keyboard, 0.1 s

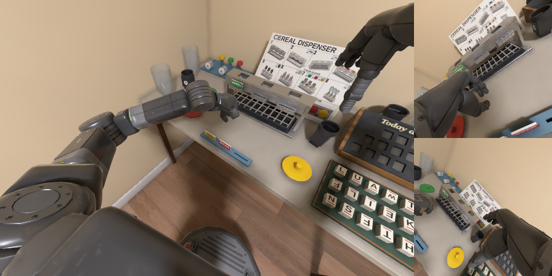R 244 163 250, 6 98 16, 35 -17 92, 96, tips 15 -12 123, 21 106 124, 4 106 125, -13 107 122, -28 104 102. L 71 438 446, 12 98 13, -63 17 -75, 15, tips 15 -32 124, 24 -62 125, 6 -62 125, -10 -40 66, -21 -39 60. Base. Head 26 48. Camera 546, -3 79 61, 100 4 0

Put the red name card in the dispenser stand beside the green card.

L> a4 f10 s18
